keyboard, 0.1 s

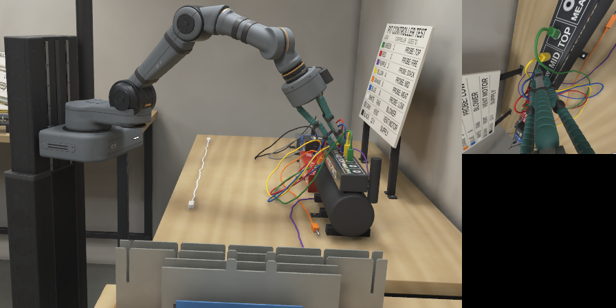R 285 308 1453, 58 82 2, -39 30 -87, 16. Base. Camera 1347, 1 23 97, 100 -3 0

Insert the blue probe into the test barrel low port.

> f1 z11
